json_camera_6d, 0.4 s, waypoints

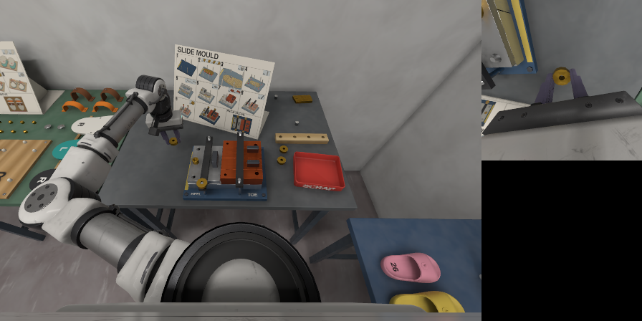R -259 -78 737, -1 58 81, -98 15 -11, 31. Base. Head 0 54. Camera 608, 0 -58 -81
{"arm": {"position": [-0.259, -0.078, 0.737], "rotation": [0.187, 0.800, -0.569, -0.982, 0.148, -0.115], "gripper": 0.031}, "base": [0.000, 0.000, 0.000], "head": [0.001, 0.949]}

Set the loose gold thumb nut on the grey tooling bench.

{"arm": {"position": [-0.319, -0.062, 0.761], "rotation": [-0.526, 0.692, -0.495, -0.851, -0.433, 0.298], "gripper": 0.000}, "base": [0.000, 0.000, 0.000], "head": [-0.001, 0.948]}
